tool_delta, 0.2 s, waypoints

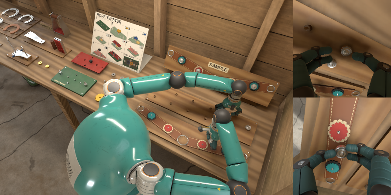R 295 1049 507, -1 100 -1, 6 1 100, 21, tips 0 -22 130, 12 15 132, -12 17 132. L 414 1059 676, 0 100 0, 99 0 -15, 41, tips 0 30 130, 12 -28 130, -12 -29 131. Base. Camera 1949, -2 80 61, 100 3 0

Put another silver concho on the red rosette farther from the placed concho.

R500500500500500500485t500511494i500491495m500488493 L496498498500500498499t500500500i500499500m500500500
